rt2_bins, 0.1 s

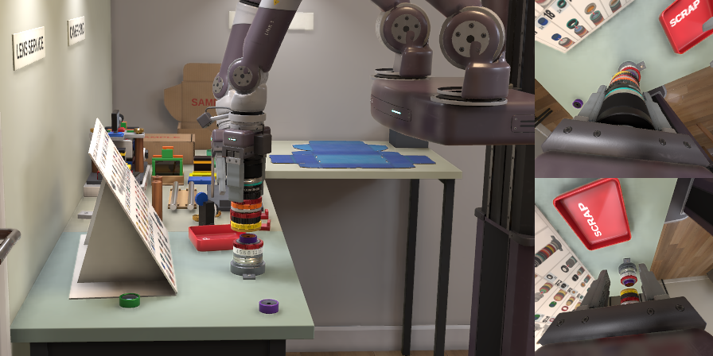R 417 -157 132, -1 45 -89, -100 -1 0, 52. L 423 10 162, 0 0 -100, -67 -74 0, 59. Base. Camera 672 1644 542, -17 -96 -21, -99 17 2

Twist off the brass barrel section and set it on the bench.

0 128 146 126 116 128 131 115 138 145 128 128 128 128 121 128 128 128
